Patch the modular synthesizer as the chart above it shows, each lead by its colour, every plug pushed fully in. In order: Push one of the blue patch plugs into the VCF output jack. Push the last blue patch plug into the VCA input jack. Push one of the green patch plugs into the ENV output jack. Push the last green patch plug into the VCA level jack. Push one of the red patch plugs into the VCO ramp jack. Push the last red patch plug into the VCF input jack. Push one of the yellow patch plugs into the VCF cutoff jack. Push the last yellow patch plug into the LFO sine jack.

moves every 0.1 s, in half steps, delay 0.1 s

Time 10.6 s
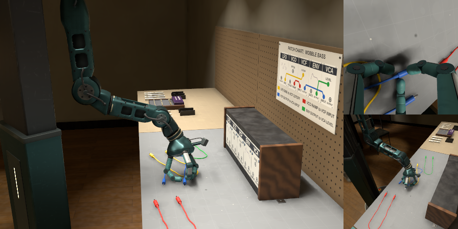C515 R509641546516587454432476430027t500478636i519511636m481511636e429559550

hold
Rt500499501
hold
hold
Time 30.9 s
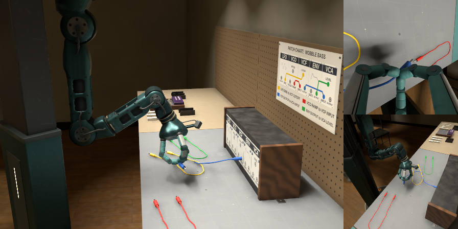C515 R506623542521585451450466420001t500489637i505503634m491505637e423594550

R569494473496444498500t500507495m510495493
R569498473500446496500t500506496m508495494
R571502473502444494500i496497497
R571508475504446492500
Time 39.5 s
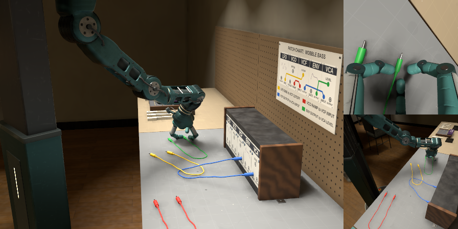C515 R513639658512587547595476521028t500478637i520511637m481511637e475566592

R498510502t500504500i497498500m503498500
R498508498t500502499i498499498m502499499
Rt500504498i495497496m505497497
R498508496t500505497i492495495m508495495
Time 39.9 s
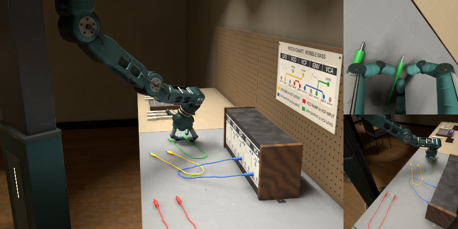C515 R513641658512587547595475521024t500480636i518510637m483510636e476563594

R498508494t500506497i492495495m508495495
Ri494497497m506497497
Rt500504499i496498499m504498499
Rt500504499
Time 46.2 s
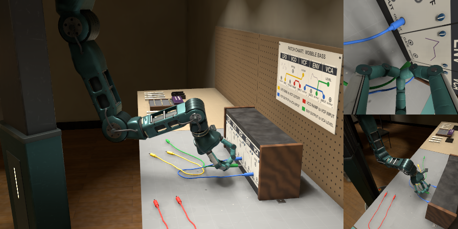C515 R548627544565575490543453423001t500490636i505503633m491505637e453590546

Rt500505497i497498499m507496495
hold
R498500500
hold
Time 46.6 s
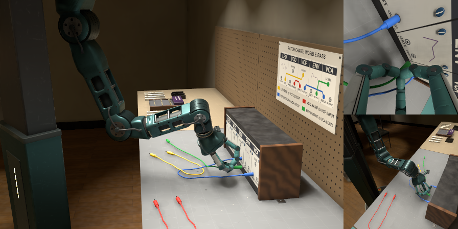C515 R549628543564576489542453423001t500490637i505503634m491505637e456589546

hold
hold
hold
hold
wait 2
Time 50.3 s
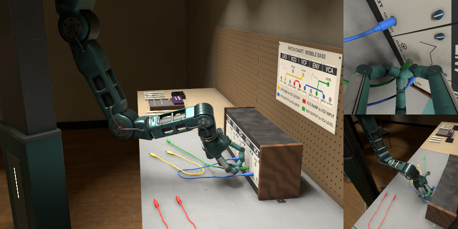C515 R554629543568573495546452425001t500490637i505503634m491505637e459588544

R510502500t500507495i495497496
R516498501t500508495m510494492
R520498503t500509494i493496495m511493491
R522498503t500510493i492496494m513493490
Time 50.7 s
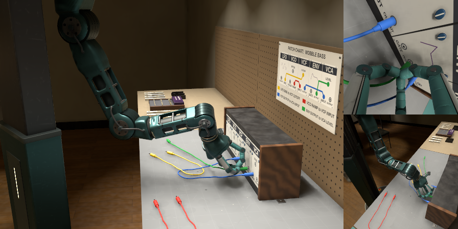C515 R555630543568573495546452425001t500490637i505503634m491505637e460588544

R524498501
R522500501
hold
hold
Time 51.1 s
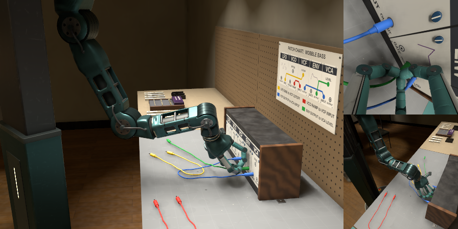C515 R556629543568574495546452425001t500490637i505503634m491505637e461587544

R512500501t500509494i494496495m512493491
R508500500t500503497i500500499m505497495
R504500500t500496499i507504502m498501498
R502500500t500493500i510506503m495503500
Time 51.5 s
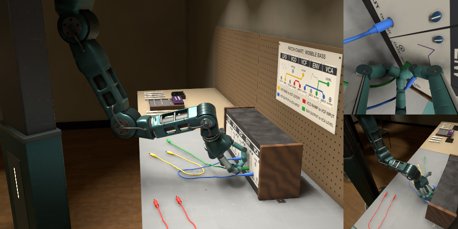C515 R556629543568573495546452425002t500490636i505503633m491505637e461587544

R496500500t500493500i510506503m494503500
R492502500
R490500500t500499500i504502501m498501500
R492498500i501500500
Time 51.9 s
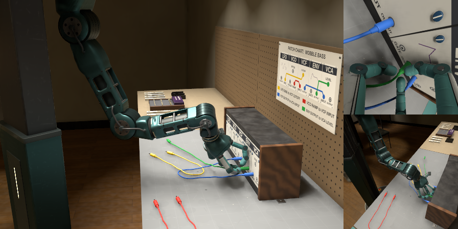C515 R556629543568573495546452425018t500482636i515509636m485509636e460587544

R494498500i499500500
R498500500
hold
hold
R490496500t500497500i503502500m497502500
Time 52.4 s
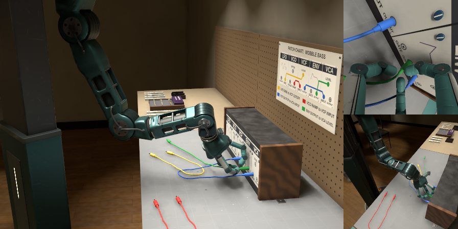C515 R555629543568573495546452425018t500483636i515509636m485509636e459588544

R482492497t500495500i505503500m495503500
R474486497t500495500
R470480497
R472480497
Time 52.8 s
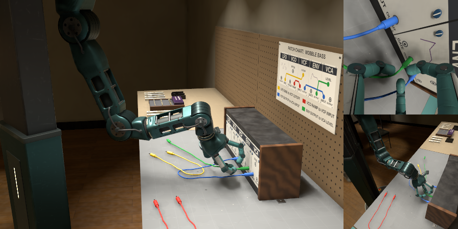C515 R551627542568573495546452425027t500478636i519511636m481511636e456589545

R480480497
R488488499
hold
hold
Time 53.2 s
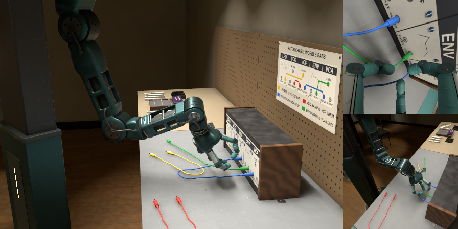C515 R546624542568573495546452425029t500477636i520511636m480511636e453590545

hold
R502496500
R500484500e502482500
R500466500e500464500
R500452500e502454500
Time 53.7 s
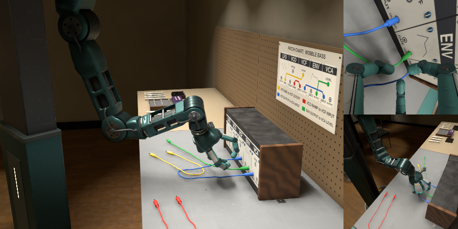C515 R547622542568573495546452425029t500477636i520511636m480511636e453589545

R500448500e504456500
R500450500e504458500
R500458500e502460500
R500466500e500460500
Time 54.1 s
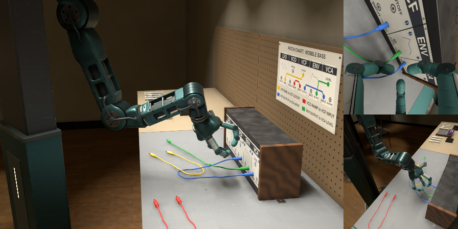C515 R547611542568573495546452425029t500477636i520511636m480511636e453579545

R500478500e496462500
hold
hold
hold
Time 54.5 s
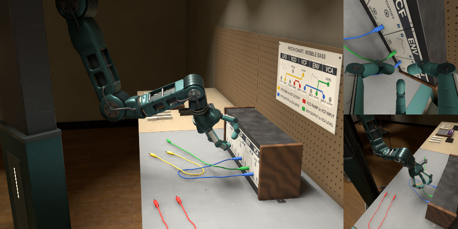C515 R547606542568573495546452425029t500477636i520511636m480511636e453572545

hold
hold
R491502520498490500500
R480506541496478500500
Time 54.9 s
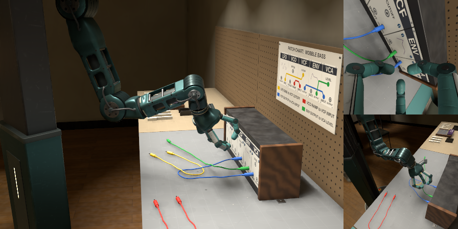C515 R547606542568573495546452426029t500477636i520511636m480512636e453572545

R469512565496470502500
R460516582498468502500
R452520598498462502500
R447522606498458504500
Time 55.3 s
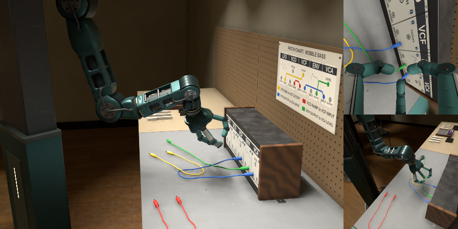C515 R539609558567574508562450439029t500477636i520511636m480512636e449574548

R445522610500456504500
R445522610502454504500
R447524608502454506500
R445524608500454508500
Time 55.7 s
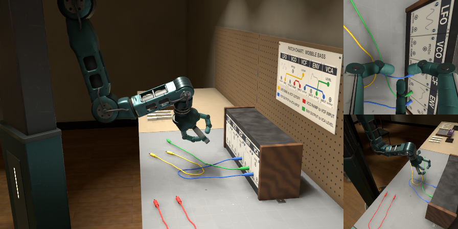C515 R527614582559575529580452463029t500477636i520511636m480512636e443575551

R445524610500454508500
R447526608500454508500
R447526608500454510500
R447526608499452512500
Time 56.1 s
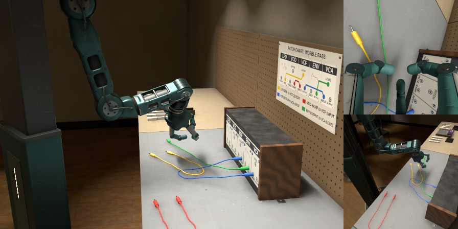C515 R515620606541579546590457493029t500477636i520511636m480512636e445575556

R445530608497454514500
R447532606495456516500
R452530594491460516500
R458528580489464516500
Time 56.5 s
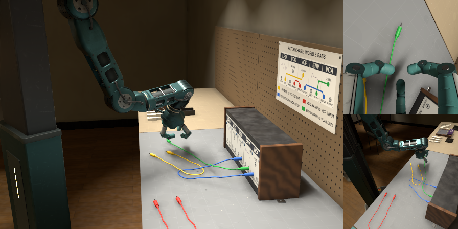C515 R503627630516583553591467525029t500477636i520511636m480512636e453571566

R467528561491474512500
R478526541494482508500
R487516519496490504500
hold
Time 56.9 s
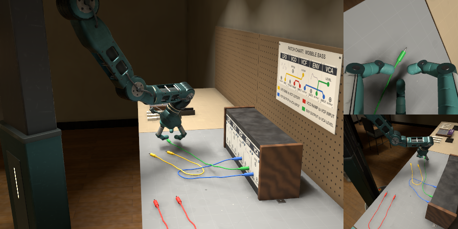C515 R496633642500587549587476543029t500477636i520511636m480512636e461564579

hold
hold
R498508510
R495518522
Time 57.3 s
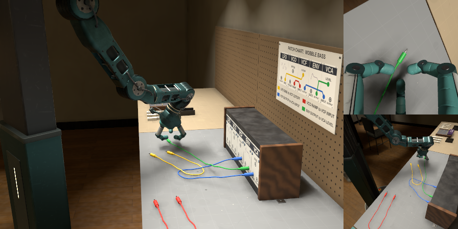C515 R495633642500587549587476544029t500477636i520511636m480512636e462563580

R493524526500498500500
R493526520
R495524514
R498520510
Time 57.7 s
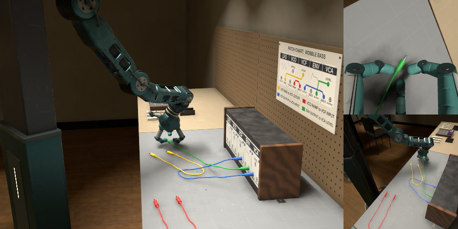C515 R494639647499587549586476544029t500477636i520511636m480512636e464560584

R500514506
R500508502t500504500i498499500m502499500
R500506498t500506500i496498500m504498500
R498506496
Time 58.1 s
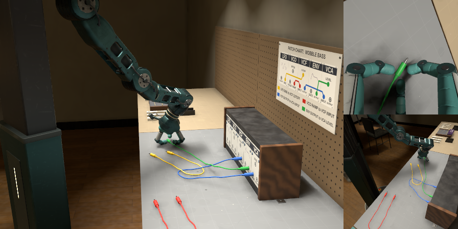C515 R494641648500587549586476544027t500479636i519511636m481511636e466558587

R498506496i496498500m504498500
R496506496t500500499i498499499m502499499
R496506496t500503498i495497497m505497497
Rt500505497i492496495m508495495
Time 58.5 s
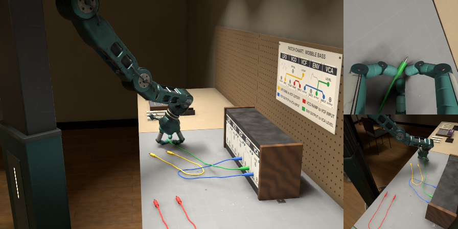C515 R494641647500587549586475544019t500483636i515509636m484509636e466558586

Rt500505497
Rt500504498i495497497m506497497
Rt500505498i498499500m505497498
hold
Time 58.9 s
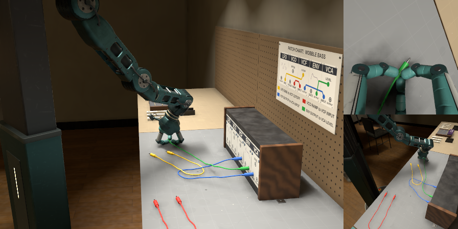C515 R494641647500587549586475544008t500486634i508505631m488507633e466558586

Rt500505498i499499502m506496498
R498498498t500505498i498499501m506496497
R498492498
R498484498i499499501
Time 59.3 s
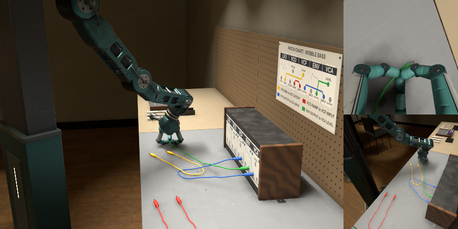C515 R494641647500587549586476544005t500488635i507504632m489506634e466558586

R500478498t500504497i501500502m504497497
R500474498t500503499i499499501m504498498
R500472496
R500478498i499499500
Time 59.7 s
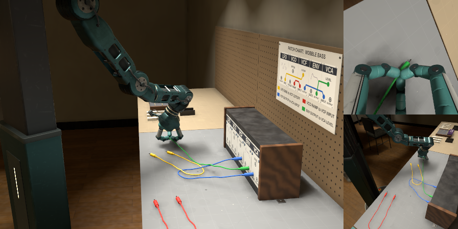C515 R494636646499587549586476544003t500489635i506504633m490506635e464561584

R500484498
Rt500504498i498499500m505497497
hold
hold
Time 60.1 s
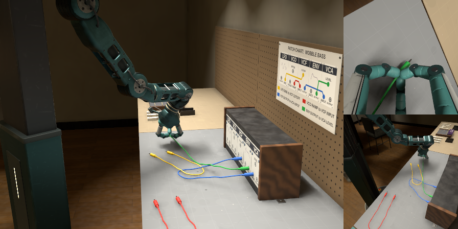C515 R494633646499587549586476544002t500490636i506503633m490506635e462562582

hold
R509488482504506500500
R520478459510516502500
R529476431512524499500
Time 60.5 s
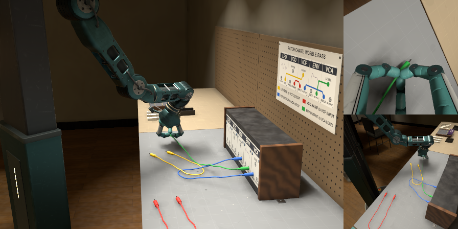C515 R495632644501586550588475541002t500490636i506503634m490506636e462563581

R536478409514532495500
R541478392514538491500t500506497i497498498m507496496
R543480382513544489500t500506496i496498497m507496495
R545482382511548488500t500507496i495497497m508495494
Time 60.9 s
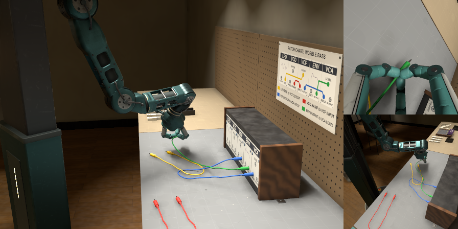C515 R504627623518580557594468515002t500490636i506503634m490506636e453571565

R547482382506548490500
R547484380504550492500
R549486382502550492500m509495494
R549486382502548494500
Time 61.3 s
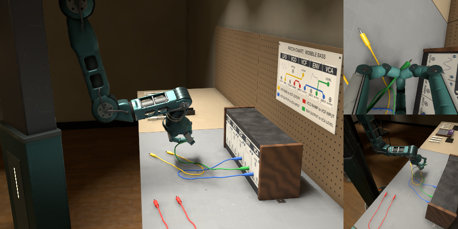C515 R515623597543576549590462479002t500490637i505503634m490506636e442575553

R549486380500548494500
R551488380500548496500
R551488384502546498500
R555488384502542498500
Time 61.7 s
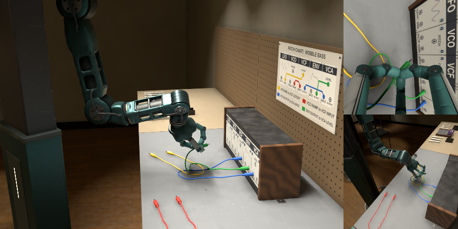C515 R526620570560573532576460449001t500490637i505503634m490505637e439576549

R557490382500542498500
R559490382502540500500i496498497m508496494
R559490386504538500500t500507495i495497496m509495493
R556492398504534502500t500508495
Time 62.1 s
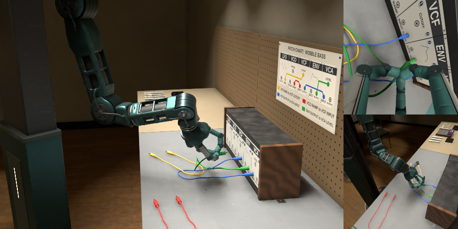C515 R538617544568572515557461427001t500490637i505503634m490505637e446574545

R554496416504528502500
R549498442504520502500
R542500464504514504500
R523500483502508502500t500507495i496498497m508495494
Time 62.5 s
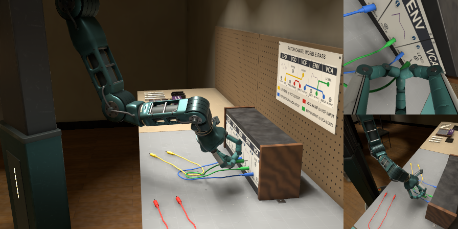C515 R550617528568573505543465417001t500490637i505503634m490506637e456570537

R508500494500504500500t500506496i497498498m507496495
hold
hold
R498500502
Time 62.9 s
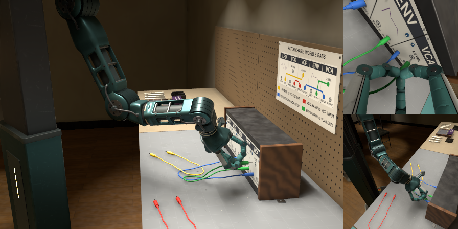C515 R552617526567574503541466415001t500490637i505503634m490506637e459569536

hold
R502502500500498502500
R508506500500496504500
R512506499500494504500
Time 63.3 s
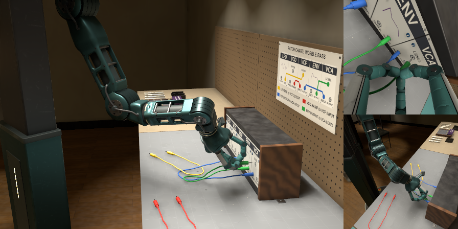C515 R552617526567574504542466416001t500490637i505503634m490506637e460569536

R512506499
R508506496500500500500
R508504498
R508502500
